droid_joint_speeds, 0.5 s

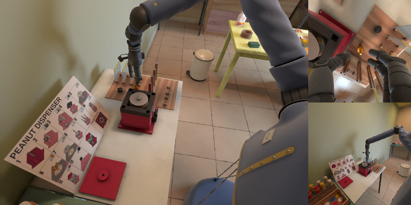R joints 132 24 -136 97 -59 34 -160, 814 -184 161, 0 0 -100, 73 -68 0, 48, tips 0 -36 177, 15 35 178, -15 34 178. Torso joints 497. Base. Camera 402 451 788, 28 -61 -74, -89 -46 5

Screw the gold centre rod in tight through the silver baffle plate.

[-0.20, 0.06, 0.10, 0.02, -0.03, -0.20, 0.01, 0.80, 0.000, 0.011, 0.000, 0.000, -0.007, 0.000, 0.000, -0.006, 0.000, 0.001, 0.000, 0.000, 0.000]
